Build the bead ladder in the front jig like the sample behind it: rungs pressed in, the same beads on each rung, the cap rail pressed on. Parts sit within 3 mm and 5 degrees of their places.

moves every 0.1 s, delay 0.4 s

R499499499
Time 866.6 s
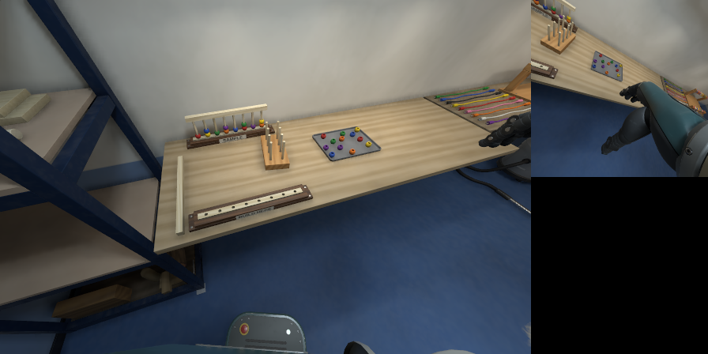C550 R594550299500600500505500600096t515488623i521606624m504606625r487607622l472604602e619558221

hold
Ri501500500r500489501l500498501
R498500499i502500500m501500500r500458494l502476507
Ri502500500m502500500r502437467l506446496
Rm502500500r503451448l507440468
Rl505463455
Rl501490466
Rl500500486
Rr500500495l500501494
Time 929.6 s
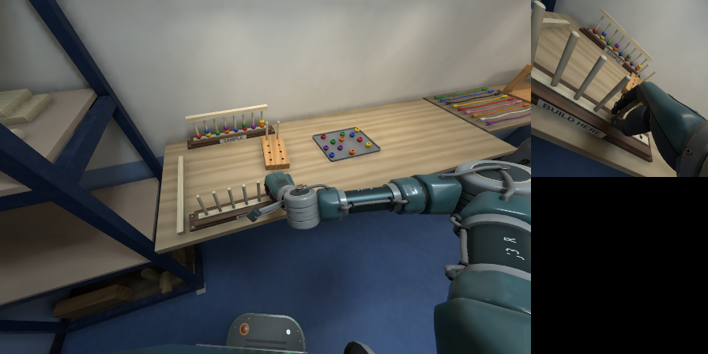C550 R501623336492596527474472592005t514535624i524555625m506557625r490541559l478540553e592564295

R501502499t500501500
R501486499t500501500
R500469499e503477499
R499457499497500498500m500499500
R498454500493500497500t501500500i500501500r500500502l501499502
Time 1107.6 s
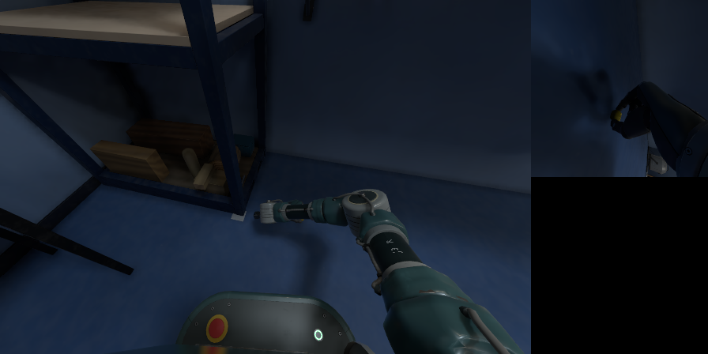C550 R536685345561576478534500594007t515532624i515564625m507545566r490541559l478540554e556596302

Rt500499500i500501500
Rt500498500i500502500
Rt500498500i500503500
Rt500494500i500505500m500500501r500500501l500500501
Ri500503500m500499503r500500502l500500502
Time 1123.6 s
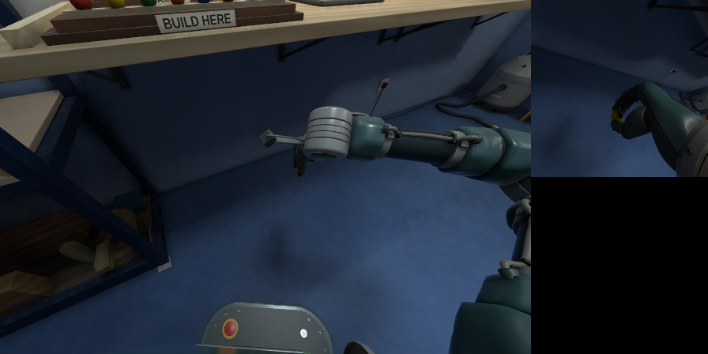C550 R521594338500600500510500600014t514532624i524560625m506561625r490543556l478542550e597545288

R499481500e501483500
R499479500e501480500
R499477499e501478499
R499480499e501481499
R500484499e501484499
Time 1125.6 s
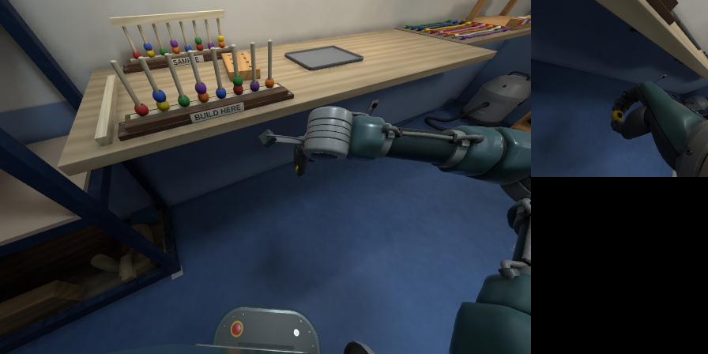C550 R520594337500600500510500600014t514532624i524560625m506561625r490543556l478542550e597544288

R499495499
hold
hold
hold
R499498500
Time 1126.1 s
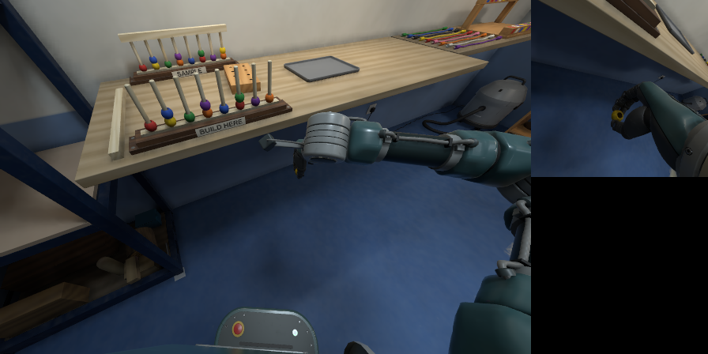C550 R520596337500600500510500600014t514532624i524560625m506561625r490543556l478542550e597546288

R499496500e502496499
R500492499e501493499
R500487499e501489499
R499483499e501485499
R499479499e501481499
R499475499e501478499
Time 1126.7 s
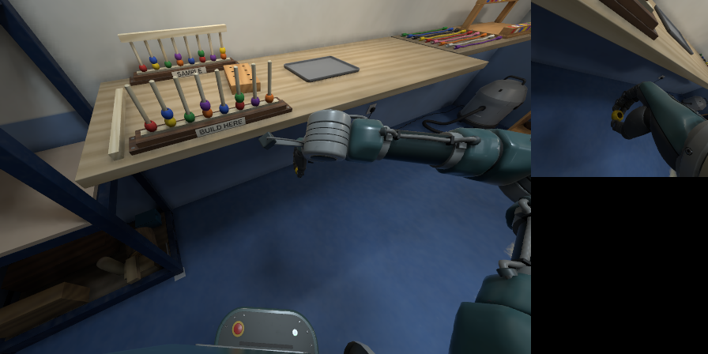C550 R520596338500600500510500600014t514532624i524560625m506561625r490543556l478542550e597545288

R499473499e501476499
R499474499e501477499
R499477500e501479499
R499480500e501481499
R499483499e501483500
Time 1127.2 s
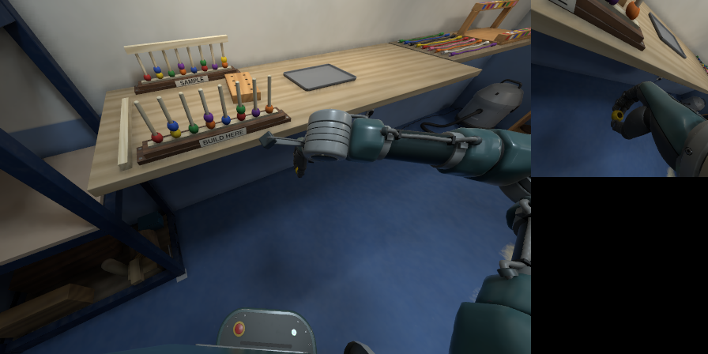C550 R521595337500600500510500600014t514532624i524560625m506561625r490543556l478542550e597544288

R499479499t502514496e501481499
R499482499e501482499
R499482499e501483499
R499482499e500484500
R499480499e501481499
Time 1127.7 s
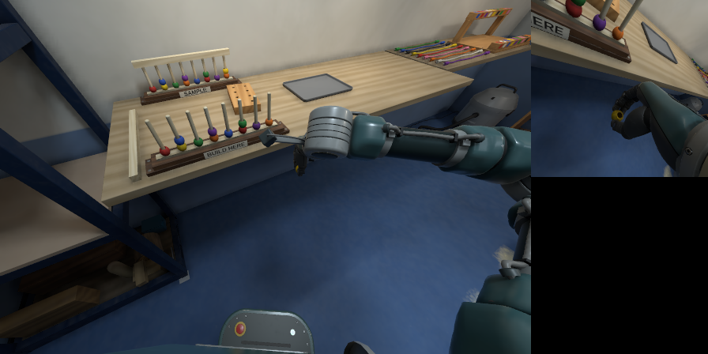C550 R520594337500600500510500600014t514532624i524560625m506561625r490543556l478542550e597544288

R499480499e501481499
R499482499e501482499
R499481499e501483499
R499482499e501484499
R499483499e501484499
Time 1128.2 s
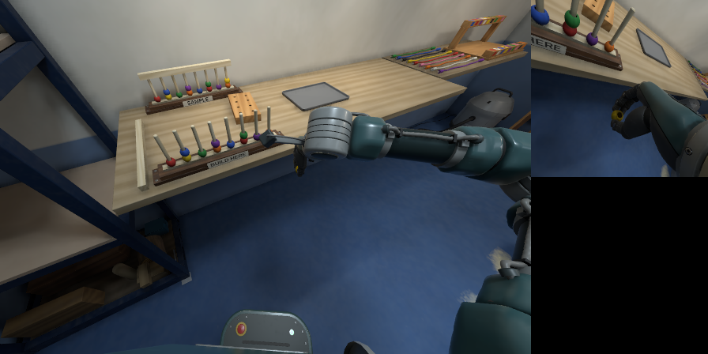C550 R520594337500600500510500600014t515532624i524560625m506561625r490543556l478542550e597545288

R499483499e501484499
R499483499e501484499
R499484499e501485500
R499480499e501481500
R499477499e501478499
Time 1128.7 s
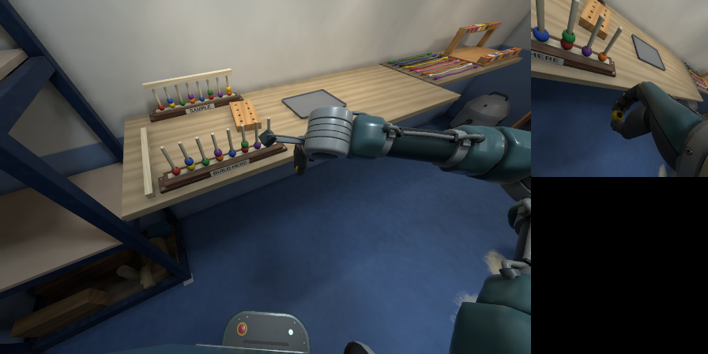C550 R520594337500600500510500600014t515532624i524560625m506561625r490543556l478542550e597545288

R499478499e501478499
R499478499e501479499
R499478499e501479499
R499478499e501479499
R499478499e501479499
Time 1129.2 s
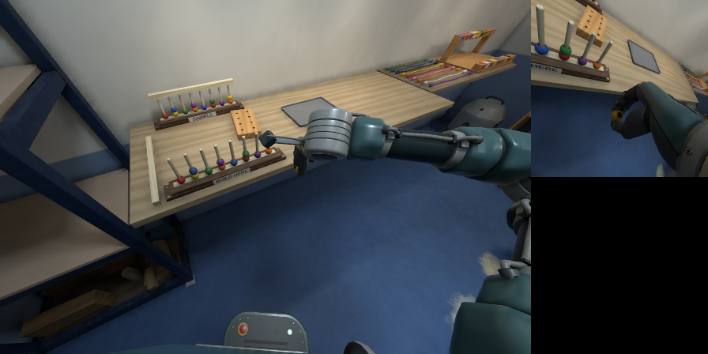C550 R520594337500600500510500600014t515532624i524560625m506561625r490543556l478542550e597545288

R498480499e501480500
R498484499e501482500
R499489499e501486499
R499494499
R499497499
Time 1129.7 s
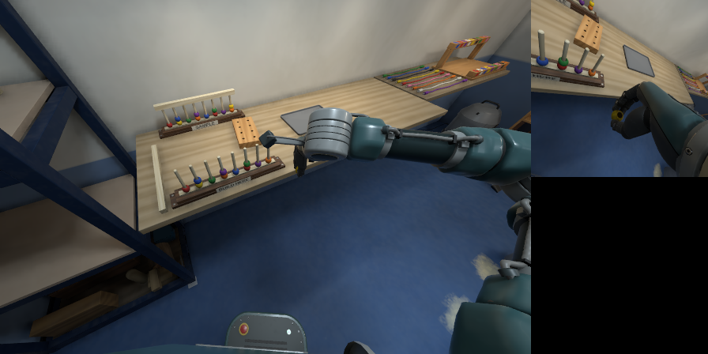C550 R521594337500600500510500600014t515532624i524560625m506561625r490543556l478542550e597545287

hold
hold
hold
R493499509500495500500
R487499519500490500500
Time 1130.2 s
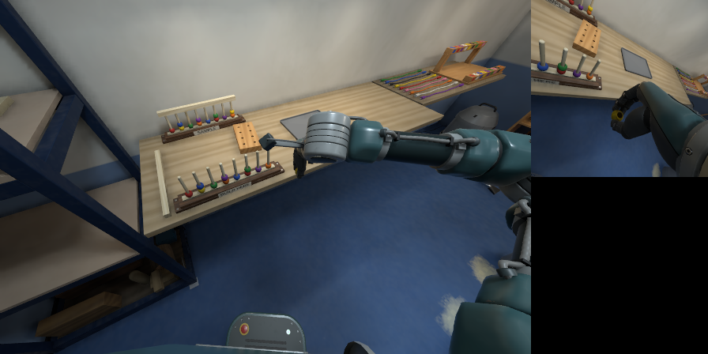C550 R520596337500600500510500600014t515532624i524560625m506561625r490543556l478542550e597545288

R483499528500486500500
R480499533500484500500
R478499536500483500500
R478499536500482500500e483502515
R479499535501482500500e481499515
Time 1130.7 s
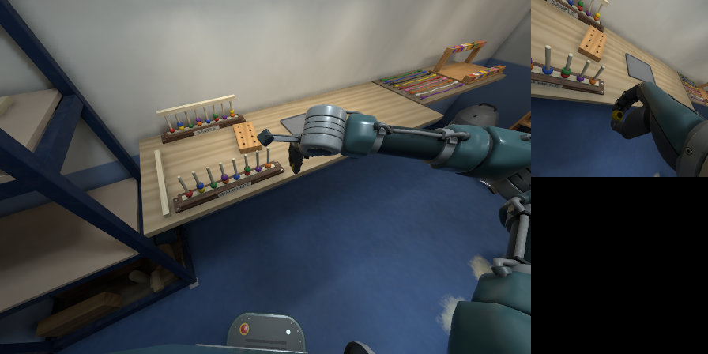C550 R517596343500600500500500600014t515532624i524560625m506561625r490543556l478542550e596546289

R479499535501482500500e479502516
R480499533501483500500
R482498529500485500500
R486499522500489500500
R490499515501493500500
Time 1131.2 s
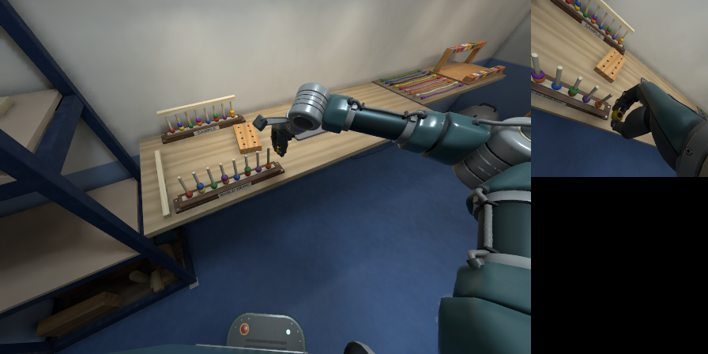C550 R506596364500600500466500594014t515532624i524560625m506561625r490543556l478542550e585547298

R495499507501496500500
Rt500514496i498493498
hold
hold
hold
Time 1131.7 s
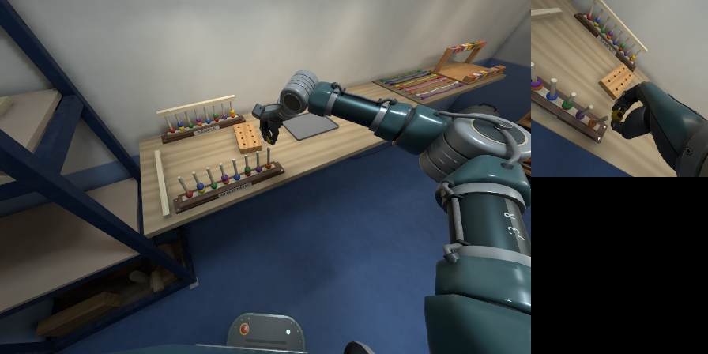C550 R500596375500600500450500587014t515532624i524560625m506561625r490543556l478542550e578549303

hold
R498499498
R497499498
hold
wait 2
R498507494
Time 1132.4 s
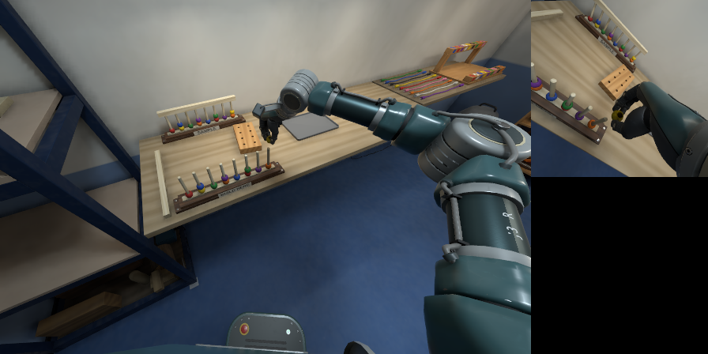C550 R500596375500600500449500586014t514532624i523560625m506561625r490543556l478542550e577549303

R497514489
R497516491
R498513496
R498515499
R498517499t501511497i499495498m500495498e500506500
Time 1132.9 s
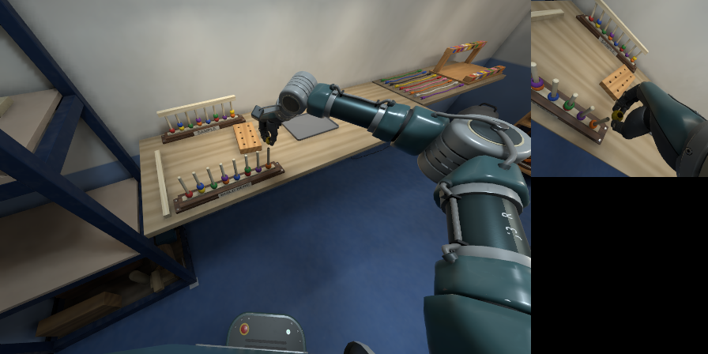C550 R499598373500600500449500586014t514532624i523560625m506561625r490543556l478542550e577550303

R499513499t500504499i500498499m500498499
Rt500499500i500501500m500501500
Rt500499500i500501500m500501500
Rt500498500i500502500m500502500
Rt500498500i500503500m500502500
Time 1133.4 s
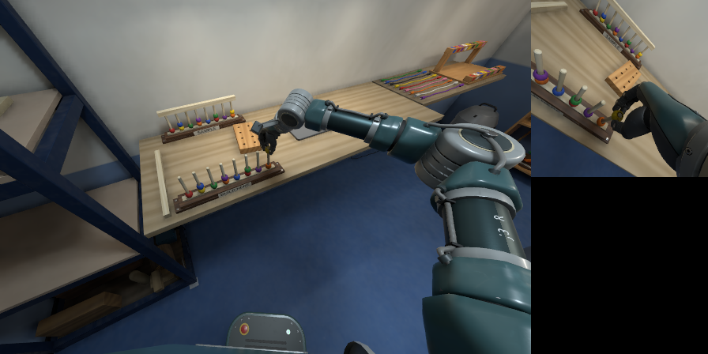C550 R499606372500600500449500586014t514531624i523560625m506561625r490543556l478542550e578553303

Rt500495500i500506500m500505500r500499502l500499501
Rt501497500r500497503l501497503
Rr500498506l500499504
Rr500499504l501499503
R499496499l501500505
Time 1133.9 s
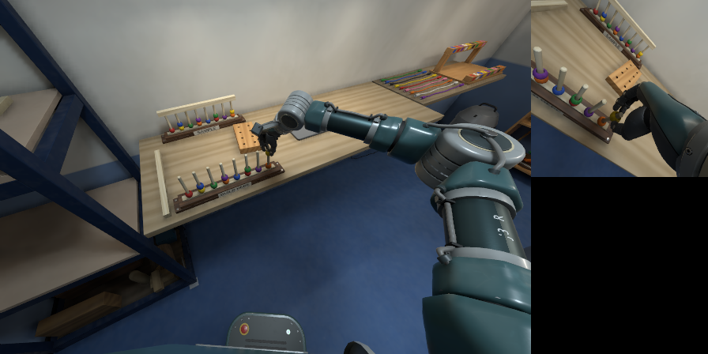C550 R499606372500600500449500586022t514527624i523565625m506565626r490542556l478542551e578553303

R499480499r500501504
R499463499m501500500r500500504l500500504
R498465498r500500503l500500502
R498478498r500500502
R499490499
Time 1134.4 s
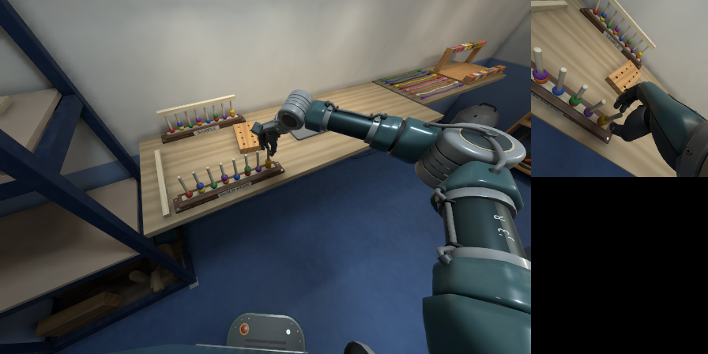C550 R499605372500600500449500586027t514526624i523568625m506568626r490540562l479539557e578553303

hold
hold
hold
Rt501499501i500502501
Rt500491502i500511502m500506501r500499505l500499501
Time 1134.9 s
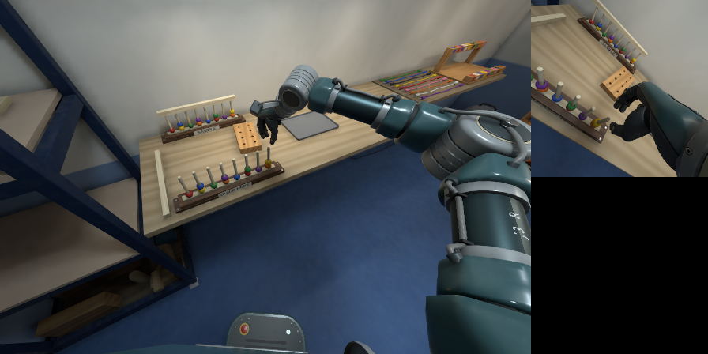C550 R499593372500600500449500586027t514526624i523568625m507568626r490540566l479539559e578548303

Rt500478502i499523502m499518502r499500523l502497513
Rt500469499i498528499m498528501r497527550l499509538
Rt501472496i498525496m498528499r497560548l493542546
Rm498520497r499560527l491562528
Rr500534505l495549505
Rr500515498l499525494
Ri500501500r500508499l500511495
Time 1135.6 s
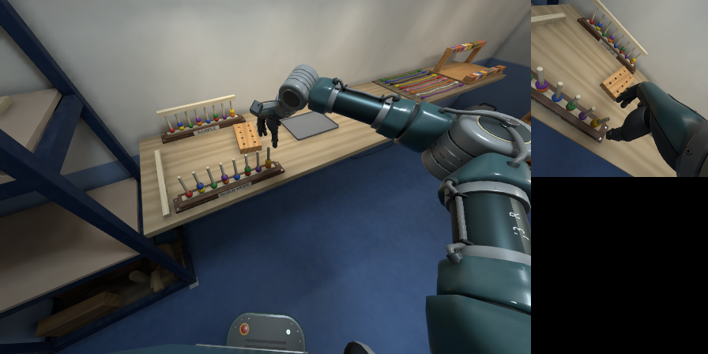C550 R499593372500600500449500586069t515505627i522591628m506586628r489542595l480536577e578548303

Rl500506497
B501501503
B502503512
B504506527
B507509542
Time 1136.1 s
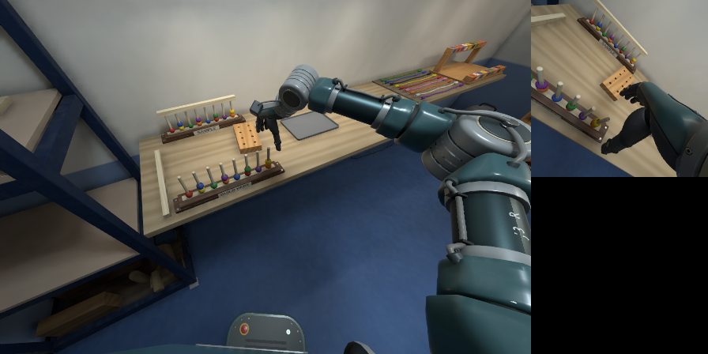C550 R499593372500600500449500586096t515488623i521606624m504606625r487605622l472602604e578548303

B510512555
B511514565
B512516572
R499499498 B512517575
B512517574
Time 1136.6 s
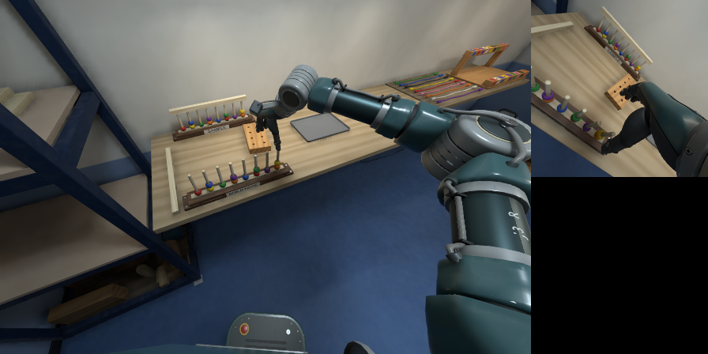C550 R499593372500600500449500586096t515488623i521606624m504606625r488607622l472604602e577548304

B511516571
B511514566
B510512557
B508510545
B505507531
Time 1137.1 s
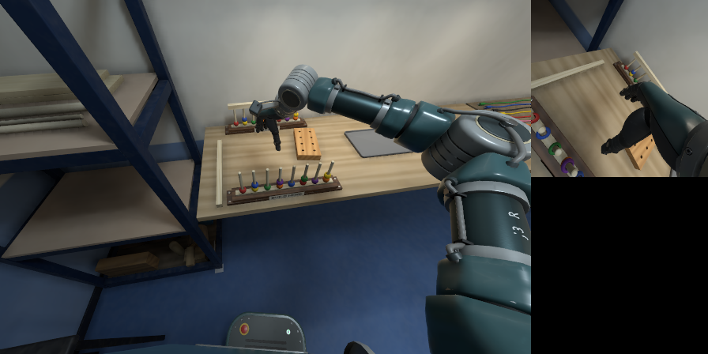C550 R499593372500600500449500586096t515488623i521606624m504606625r488607622l472604602e578548303

B502503516
hold
hold
hold
hold
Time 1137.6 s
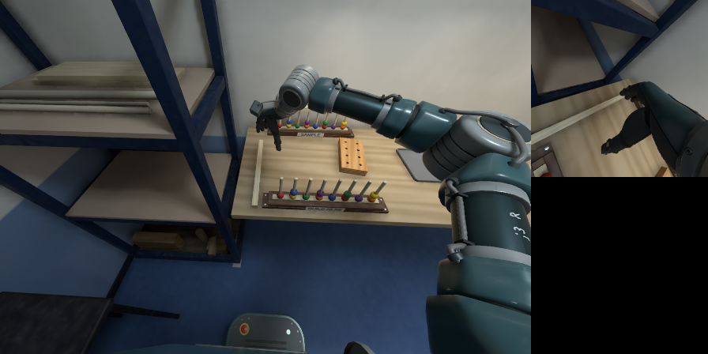C550 R499593372500600500449500586096t515488623i521606624m504606625r488607622l472604602e579548302

hold
hold
hold
hold
hold
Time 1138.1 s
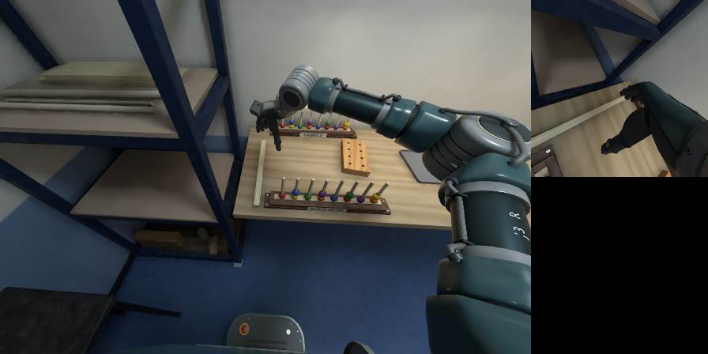C550 R499593372500600500449500586096t515488623i521606624m504606625r488607622l472604602e578548303

R492501501500495500500t500511502i500491502m500494501r500495500l500497502
R486503503500489500500t500516502i500486502m500489501r500490500l501493504
R484508503500484500500t500517501i500486500m500488500r500489500l501491504
R486511502500482500500t499512500i500490500m500489500r500489500l501491504
R491516501500481500500t499512500i500490500m500488500r500488500l500493503
R493518501500481500500t500514500i500488500m500488500r500489500l500491502
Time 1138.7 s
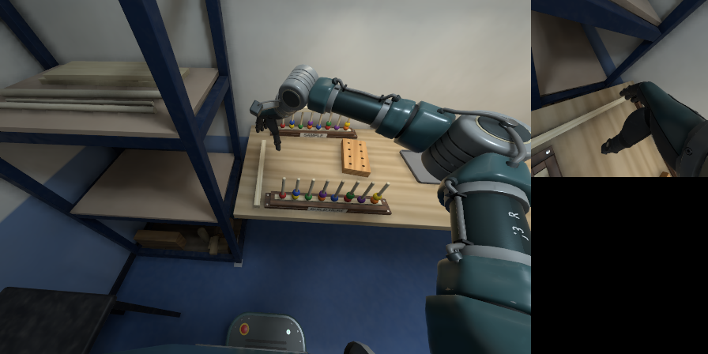C550 R498593373500600500447500585096t515490623i521603625m504605625r488606622l472604603e577548303

R494521501500481500500t500514500i500489500m500488500r500488500l500487501
R494522500500481500500t500510500i500489500m500488500r500488500l500487500
R494523500500481500500t500507500i500494500m500488500r500488500l500489500
R494523500500481500500t500502500i500494500m500494500r500493500l500495500
R494522501500480500500t500498500i500498500m500499500r500494500l500494500
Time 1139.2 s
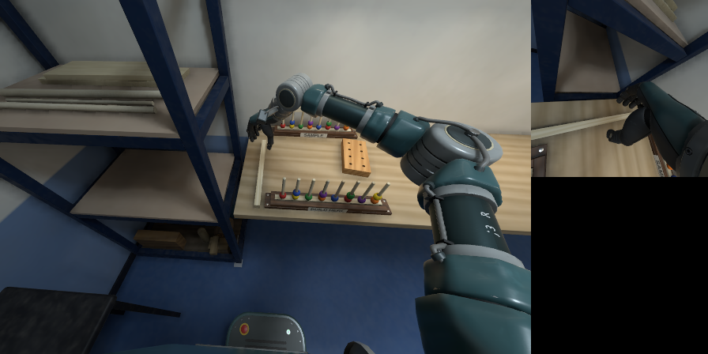C550 R493600374500600500423500564054t515514625i521582626m504584626r488586622l473590609e573555306

R494522500500480500500t500504499i500495499m500499499e481515505
R494521500501482500500t500501500i500498500m500497500l500498500e481513505
R495519500501484500500t500503499i500497499m500498499l500499500e481511505
R496515500500487500500t501507498i500495499m500497499
R497509500500491500500t500499500i500501500m500499500
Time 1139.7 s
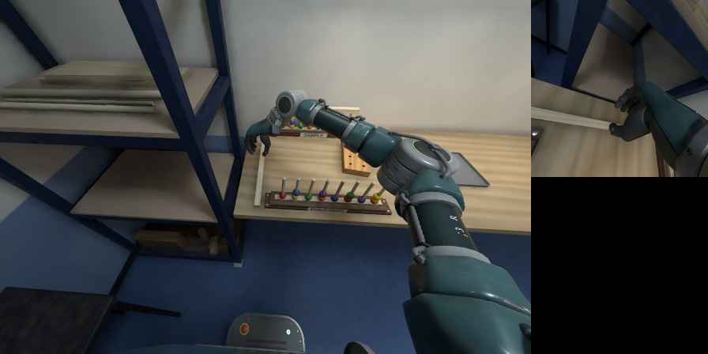C550 R490612375500600499406500534032t515524625i521570626m504571626r488571622l473574609e566565308

R498504499500495500500t500498501i500502501m500500501
hold
hold
R499500499
hold
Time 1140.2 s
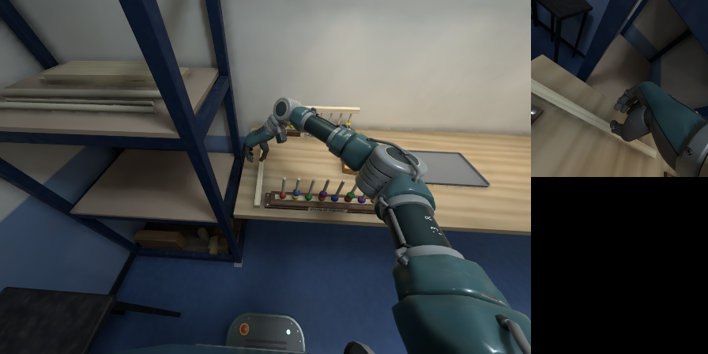C550 R488621375500600500400500508022t515529623i521565625m504568625r488569622l472571609e558570310

hold
R500500499
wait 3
R507506498500502499500
R513514497500503499500
R511519497501503500500
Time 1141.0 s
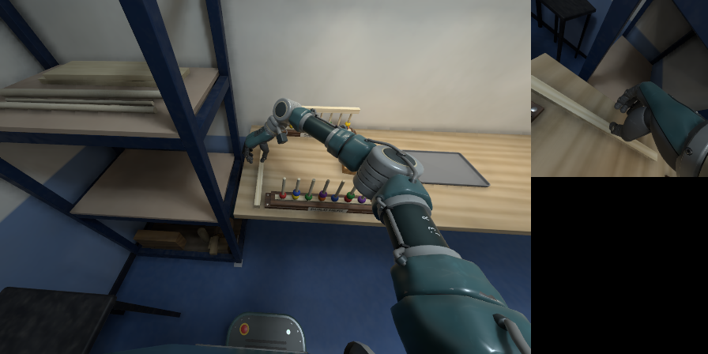C550 R488622375500600500400500506027t515526624i521568626m504568625r488569622l472571609e558570310

R504520498
R500519499500500500500
R498516499
R498510499
hold
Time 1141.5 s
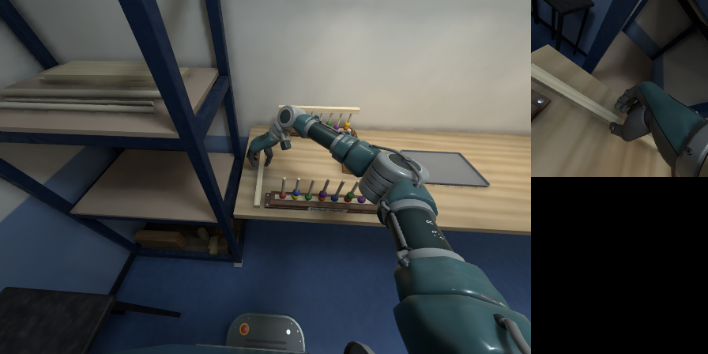C550 R492628375500600500400500510027t515526624i521568626m504568625r488569622l472571609e561573309

hold
Rt500503500i500496500m500497500r500497500l500497500
Rt500505500i500494500m500495500r500495500l500495500
Rt500505500i500494500m500495500r500494500l500495500
Rt500504500i500494500m500494500r500494500l500495500
Rt500499500i500493500m500494500r500494500l500495500
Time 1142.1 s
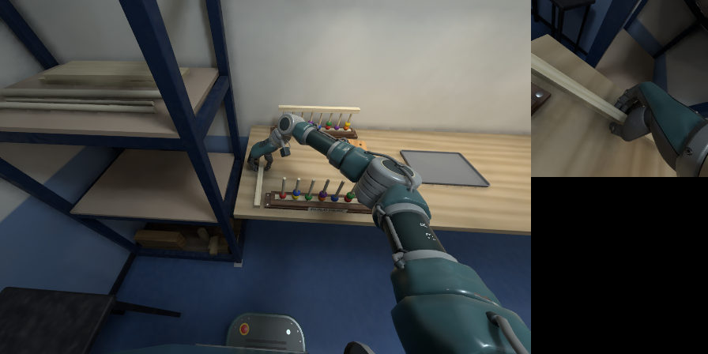C550 R492634375500600500400500510027t515526624i521568626m504568625r488569622l472571609e560577308

Rt500502499i500497499m500499499r500493500l500494500
Rt501507498i500497498m500500499r500499499l500495500
Rt501513497i500497498m500500499r500498499
R499499499t501514496m500498499
R499494499t501512497i499495499r500499500
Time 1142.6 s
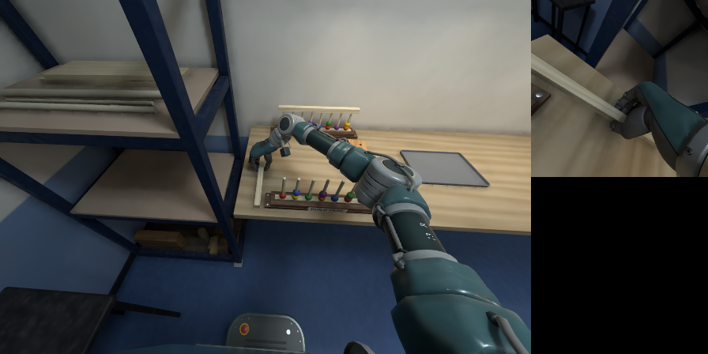C550 R492633375500600500400500510017t515528625i521560626m504561626r488560622l472562609e560577308

R499488499t500511497r500498499
R499476498i499493498e503485503
R499464498t499509498
R499451498
R499445498
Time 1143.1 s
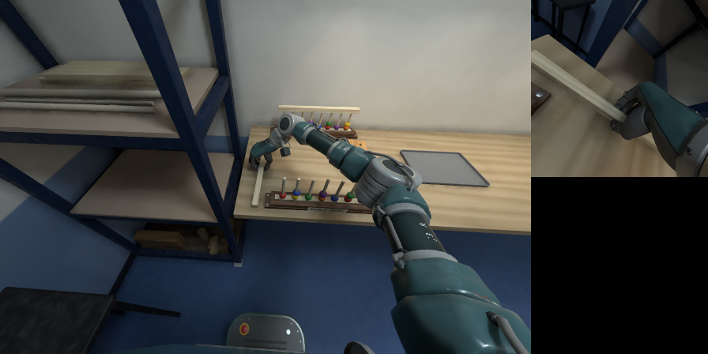C550 R492633375500600500400500510016t516531624i521562626m504561625r487560622l472558609e560576308

R501441497
R504445495500501499500e505471501
R510459492500506499500
R514476489500512500500
R518489487500516501500
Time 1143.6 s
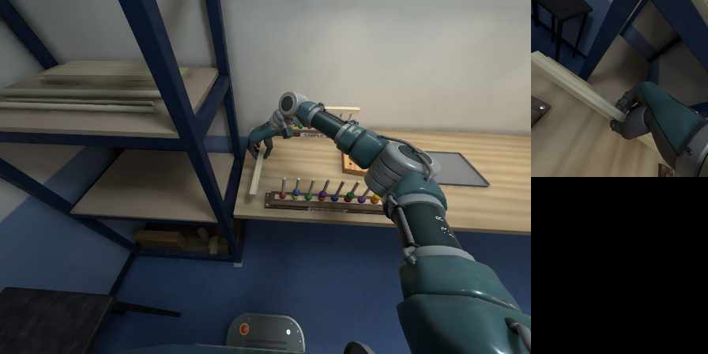C550 R492613375500600500400500510016t516530624i521561626m504561625r487560622l472558609e563566309

R519494487500519500500
R520498486500520500500
R521499484500519500500
R522500483500519500500e530494480
R523499484500519500500e527492480
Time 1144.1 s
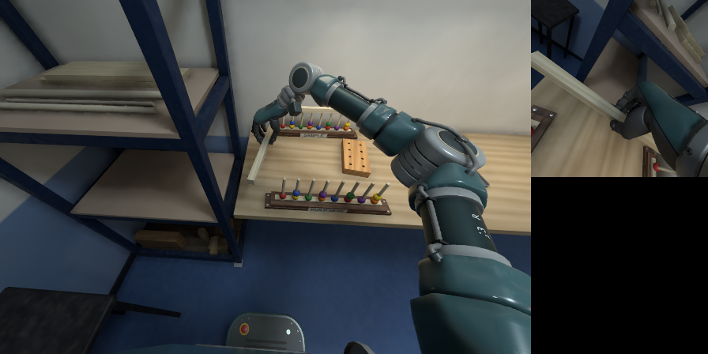C550 R498595371500600500403500524016t515530624i521561626m504561625r487560622l472558609e573557306

R523500484500520500500
R523500484500520500500t498510497i500494498r500499500
R522499484500519500500
R522500484500519500500
R522499484500520500500
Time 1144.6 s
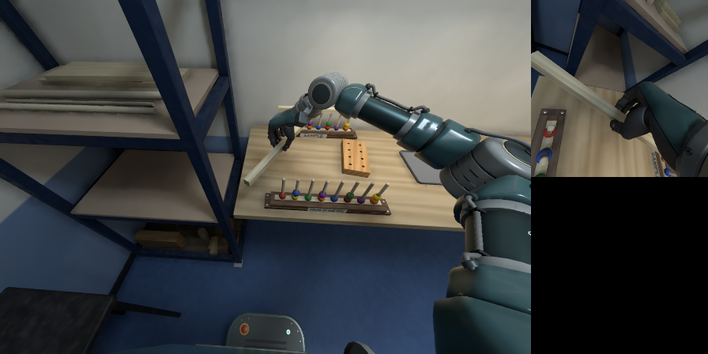C550 R511594363500600500419500559016t515530624i521561626m504561625r487560622l472558609e592553293

R523499484500520500500
R523499483500519500500
R523499484500519500500
R523499484500520500500
R522500484499520500500e512496482
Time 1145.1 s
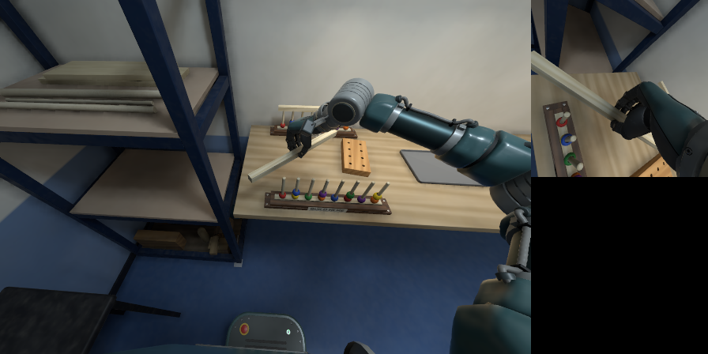C550 R522594355500600501442500582016t514530624i521561625m504561625r487561622l472558609e600552285

R522500484499519499500
R522499484500519499500
R521499484500519500500
R520499486500517500500
R515499489500513499500t500510497r501497499
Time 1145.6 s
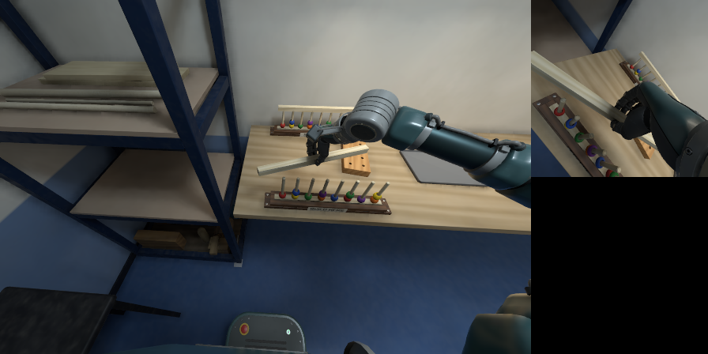C550 R535594347500600500475500597016t514530624i521561625m504561625r487561622l472558609e607551274

R509499492500509499500
R504499496
R501499498500501500500
hold
hold
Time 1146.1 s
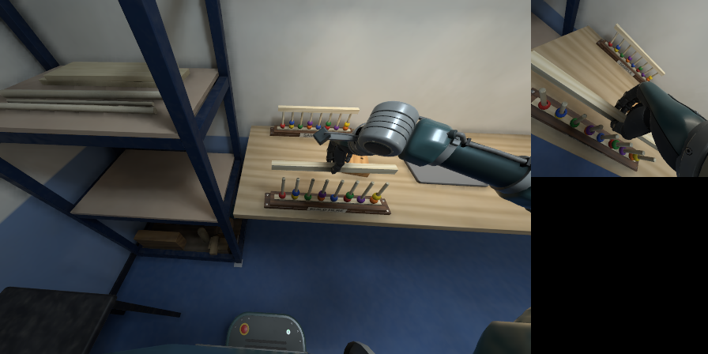C550 R546594340500600500506500600016t514530624i521561625m504561625r487560622l472558609e611551267

hold
hold
hold
R498499499
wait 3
R499505495500499500500
R500510491499498500500
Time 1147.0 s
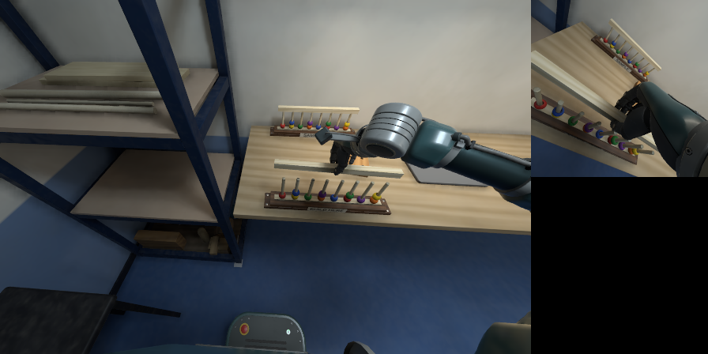C550 R547594339500600500510500600016t515530624i521561625m504561625r488560622l472558609e612551266

R501513488499497500500
R501512489499496500500
R500510493
R499507498
R499507499
R499507499
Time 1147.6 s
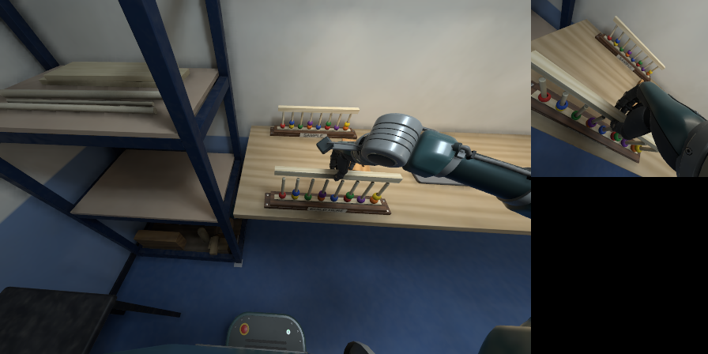C550 R548599336500600499506501600016t515530624i521561625m504561625r488560622l472558609e613553264

R498506499
hold
Ri500496499
hold
R498500499t501507498i500497499r500498499
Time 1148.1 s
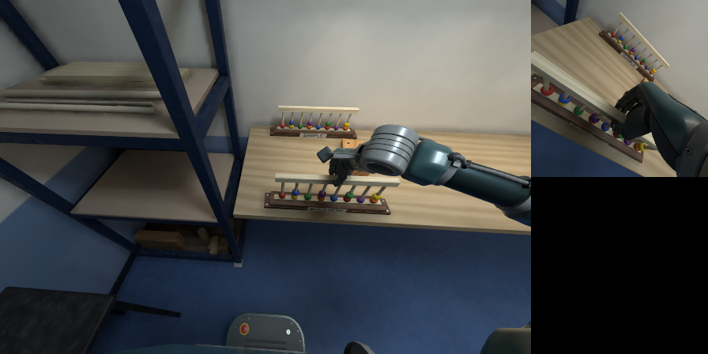C550 R548603335500600498505502600016t514530624i521561625m504561625r488560622l472558609e614554263

Rt500502500i500499500m500499500r500499500
Rt500499500i500501500m500501500r500501500l500501500
Rt500499500m500502500r500502500l500502500
Rt500499500i500502500m500503500r500502500l500503500
Rt500498500i500503500m500503500r500503500l500503500
Ri500502500
hold
Rt501500500i500502500m500501500r500504500l500504500
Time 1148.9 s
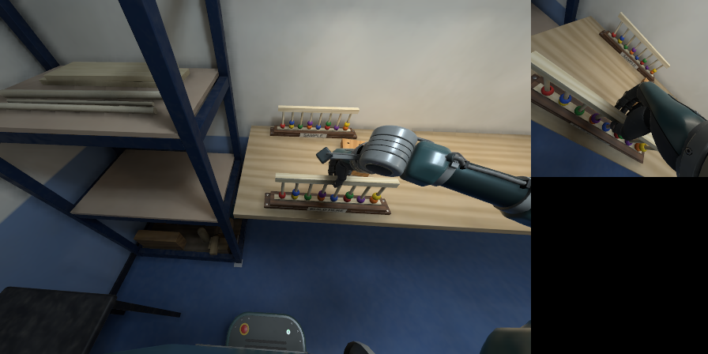C550 R548603335500600498505502600019t514528624i521562626m504562625r488561622l472560609e614555263

Rt501501500l500507500
R499498499m500501500
R499492499
R499487499499500499500t501504500i500496500m500498500r500496500l500496500
R500487499495502500500t501506500i500494500m500496500r500494500l500495500
R500490500490503501500i500494500m500496500r500494500l501495500
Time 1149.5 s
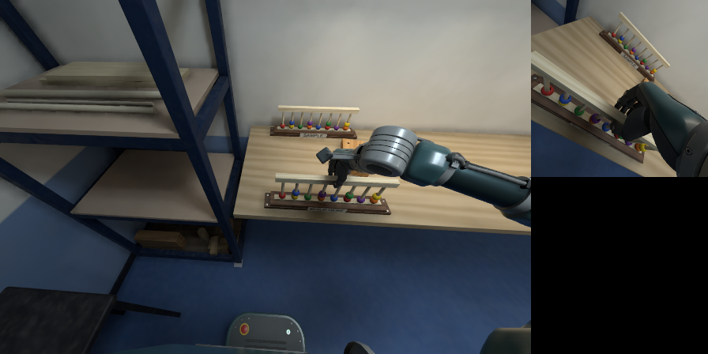C550 R548603335500600499505501600024t514527624i521566626m504565625r488567622l472566609e614555263

R500491500487503501500t500505500i500494500m500496500r500494499l501495500e494491512
R499492500487503501500t500504500i500494500m500496500r500494499l500495500e494491512
R499495499t500504500i500494499m500496500r500494500l500495500e495493507
R499498499497500500500t500504500i500493499m500495500r500495500l500495500e499500502
R499499498t500504500i500495500m500495500r500495500l500495500e500502500
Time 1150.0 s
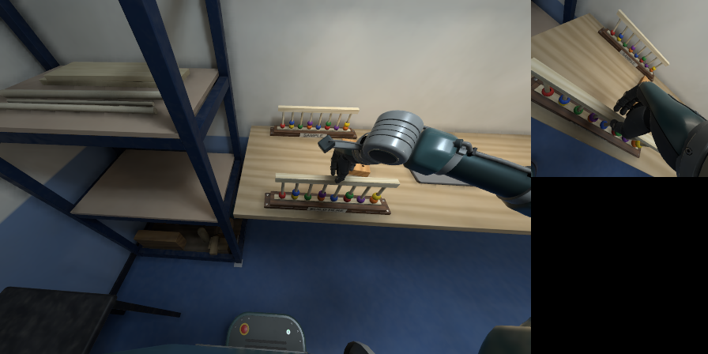C550 R548598335499600491507509599015t515532624i521561626m504562625r488562622l472564609e613553265

R499501499t500504500m500495500r500496500l500495500e501501499
R498505499t500505500m500495500l500497500
R498508499t500504499i500497499m500499500
R499511499t501511496i500493497m500498499
R499511499t501511496m500498499
